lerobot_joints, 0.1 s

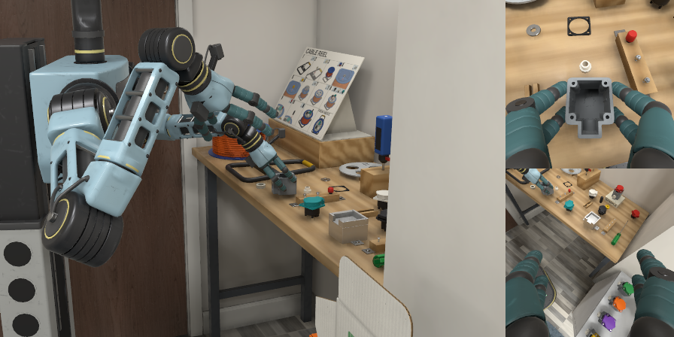R joints 9 59 39 142 -75 95 -100, 353 -240 336, 52 53 -67, 81 -56 19, 112, tips 19 -66 131, 19 66 131, -19 66 131, -19 -66 131. L joints -4 55 -6 119 -148 66 -54, 508 353 46, 63 6 -78, 10 -100 0, 48, tips 19 32 131, 19 -32 131, -19 -32 131, -19 32 131. Torso joints 664. Base. Camera 309 -1365 575, 6 96 -28, 100 -6 -1
{"right_j1.pos": 8.8, "right_j2.pos": 59.4, "right_j3.pos": 39.4, "right_j4.pos": 141.9, "right_j5.pos": -75.2, "right_j6.pos": 95.2, "right_j7.pos": -100.1, "right_grip.pos": 100, "right_thumb_x.pos": 18.6, "right_thumb_y.pos": -65.8, "right_thumb_z.pos": 131.2, "right_index_x.pos": 18.6, "right_index_y.pos": 65.7, "right_index_z.pos": 131.2, "right_middle_x.pos": -18.6, "right_middle_y.pos": 65.7, "right_middle_z.pos": 131.2, "right_ring_x.pos": -18.6, "right_ring_y.pos": -65.7, "right_ring_z.pos": 131.2, "left_j1.pos": -3.7, "left_j2.pos": 54.9, "left_j3.pos": -6.4, "left_j4.pos": 119.1, "left_j5.pos": -147.8, "left_j6.pos": 65.6, "left_j7.pos": -53.8, "left_grip.pos": 43, "left_thumb_x.pos": 18.6, "left_thumb_y.pos": 31.6, "left_thumb_z.pos": 130.6, "left_index_x.pos": 18.6, "left_index_y.pos": -32.5, "left_index_z.pos": 131.0, "left_middle_x.pos": -18.6, "left_middle_y.pos": -32.1, "left_middle_z.pos": 130.9, "left_ring_x.pos": -18.6, "left_ring_y.pos": 32.0, "left_ring_z.pos": 130.9, "t1.pos": 664.0, "forward.pos": 0.0, "left.pos": 0.0, "turn_left.pos": 0.0}

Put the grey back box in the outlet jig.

{"right_j1.pos": 9.0, "right_j2.pos": 59.6, "right_j3.pos": 39.3, "right_j4.pos": 141.9, "right_j5.pos": -75.1, "right_j6.pos": 95.1, "right_j7.pos": -100.0, "right_grip.pos": 100, "right_thumb_x.pos": 18.6, "right_thumb_y.pos": -65.8, "right_thumb_z.pos": 131.2, "right_index_x.pos": 18.6, "right_index_y.pos": 65.7, "right_index_z.pos": 131.2, "right_middle_x.pos": -18.6, "right_middle_y.pos": 65.7, "right_middle_z.pos": 131.2, "right_ring_x.pos": -18.6, "right_ring_y.pos": -65.7, "right_ring_z.pos": 131.2, "left_j1.pos": -1.3, "left_j2.pos": 56.6, "left_j3.pos": -3.7, "left_j4.pos": 122.2, "left_j5.pos": -143.8, "left_j6.pos": 70.8, "left_j7.pos": -54.0, "left_grip.pos": 29, "left_thumb_x.pos": 18.6, "left_thumb_y.pos": 22.5, "left_thumb_z.pos": 128.9, "left_index_x.pos": 18.6, "left_index_y.pos": -18.3, "left_index_z.pos": 128.0, "left_middle_x.pos": -18.6, "left_middle_y.pos": -17.9, "left_middle_z.pos": 128.0, "left_ring_x.pos": -18.6, "left_ring_y.pos": 17.8, "left_ring_z.pos": 127.9, "t1.pos": 663.3, "forward.pos": 0.0, "left.pos": 0.0, "turn_left.pos": 0.0}
